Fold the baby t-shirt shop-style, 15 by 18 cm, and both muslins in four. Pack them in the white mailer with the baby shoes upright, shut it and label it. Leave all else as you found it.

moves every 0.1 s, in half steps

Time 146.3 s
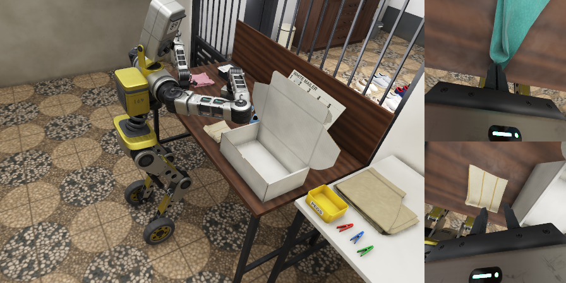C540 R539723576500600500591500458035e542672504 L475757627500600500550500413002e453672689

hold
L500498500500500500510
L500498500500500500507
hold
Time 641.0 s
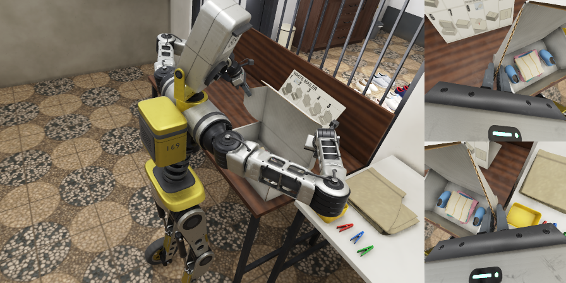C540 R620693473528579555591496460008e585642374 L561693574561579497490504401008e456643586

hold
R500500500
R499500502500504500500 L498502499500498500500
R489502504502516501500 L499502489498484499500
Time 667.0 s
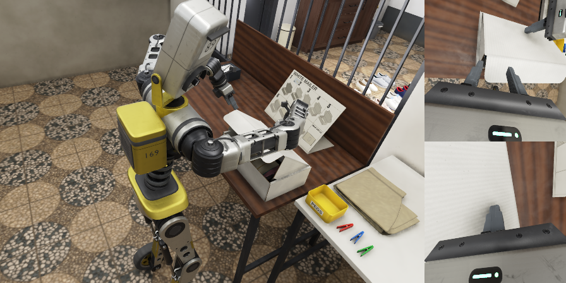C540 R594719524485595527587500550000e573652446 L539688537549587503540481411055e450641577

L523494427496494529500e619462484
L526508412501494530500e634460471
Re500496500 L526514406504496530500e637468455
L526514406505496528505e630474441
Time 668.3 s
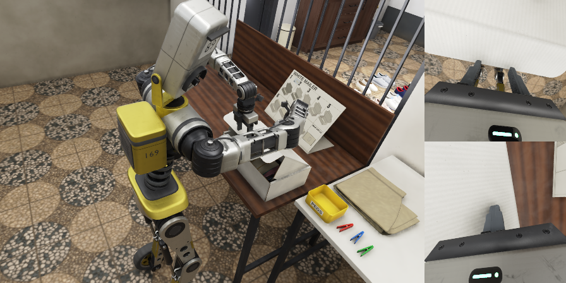C540 R594719524485595527587500550000e573652446 L549697500511599506550500413060e503634556

R498504499 L503526503501500498500
L505530504506500490500
L504528501513500479500
R498504499 L503522500511500478500
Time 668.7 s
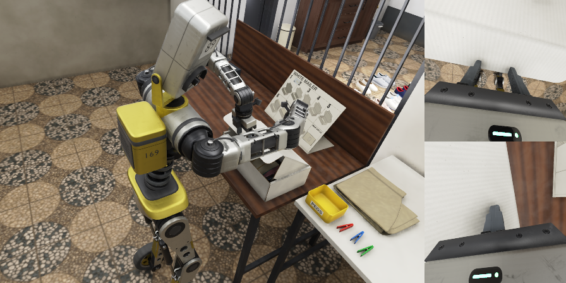C540 R594719524485595527587500550000e573652445 L550703500518598511550500414060e504636556

L503516503510500482500
L505516504509500487500e505496494
L503516503509500487500
R500502500 L505516504507500485500
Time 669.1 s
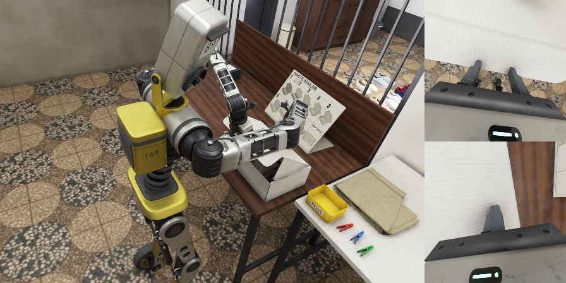C540 R594720524485595527587500550000e573652445 L550706501529594517550500413060e505636554

L506516502506500487500
R498504499 L506518502508500488500
L506518502509500487500
L507516504507500485500
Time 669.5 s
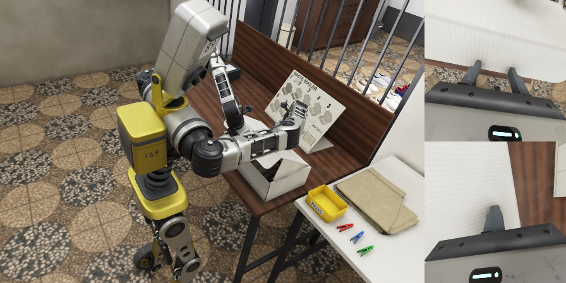C540 R593720524485595527587500550000e573652445 L551710501540589523550501414060e507638553

L506514505507500485500
R500502500 L506516505507500485500
R500504500 L507516504508500488500
R500502500 L505510504504500493500
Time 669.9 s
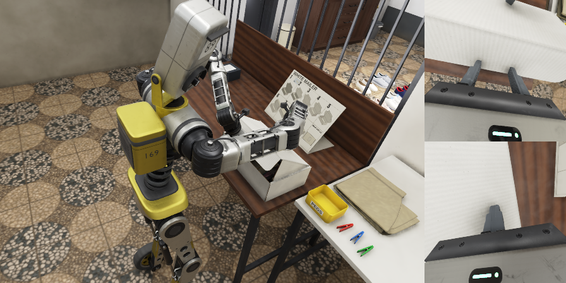C540 R593720524485595527587500550000e573652445 L552713502549583529550500414060e509641551

hold
hold
R500502500 L505508504504500495500
R498504499 L509516505506500490500e510506488
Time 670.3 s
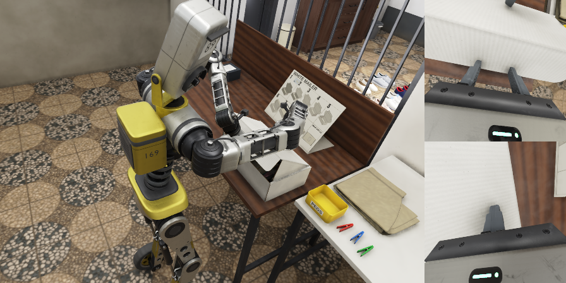C540 R593720524485595527587500550000e573652445 L553714502551581530550500414060e509641550

R498506499 L509518505509500487500
R498506499 L509516505507500485500
L509516505507500485500
R498504499 L510514506509500487500
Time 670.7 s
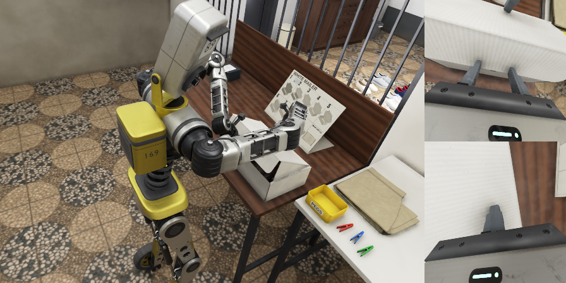C540 R593721524485595527587500550000e573652445 L554717503558574534550500414060e512644547

R498504499 L512514508509500487500
R498504499 L512514508507500485500
R498506499 L510512506508500488500
R497506497 L510512506508500488500
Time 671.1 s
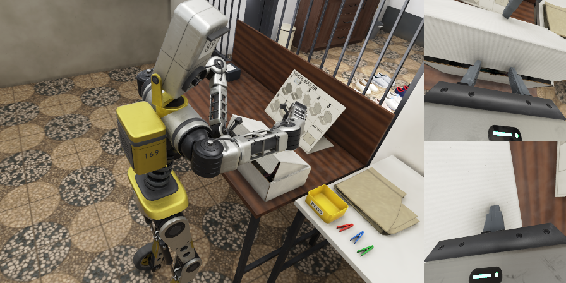C540 R593721524485595527587500550000e574652444 L555720504566565538550500414060e514648545

R497506497 L512514508508500488500
R497506497 L510512506506500490500e508510488
L507508504504500493500e506504490
hold
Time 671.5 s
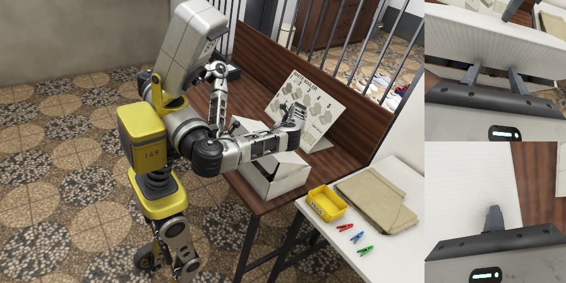C540 R593722524485595527587499550000e574652444 L557722504571558541550500414060e516651542

hold
L505500504
hold
R497508497 L503504503496500507500
R494510498 L503510503493500515500
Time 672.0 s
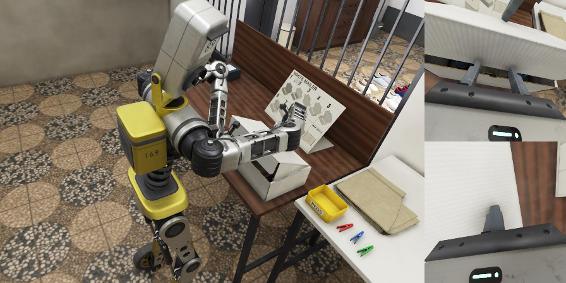C540 R593722524485595527587499550000e574653444 L557723504570559540550500414060e515651542

R494512498 L503512503490500518500
R494512498 L503512503489500519500
L502512501489500519500
R497510497 L502510501490500518500
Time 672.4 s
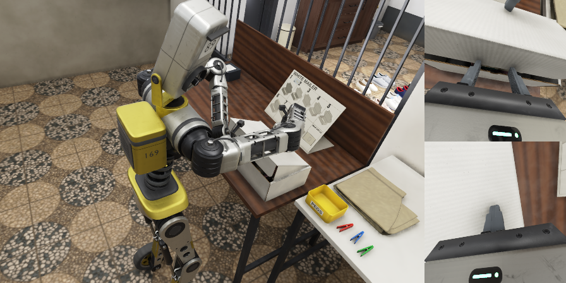C540 R592723523485595527587499550000e574653444 L556725504562570536550500414060e513650546

R494512498 L500510500490500518500e494486510
L500512500490500518500e494488510
R496510499 L502512501490500518500
R496512499 L500510500490500518500
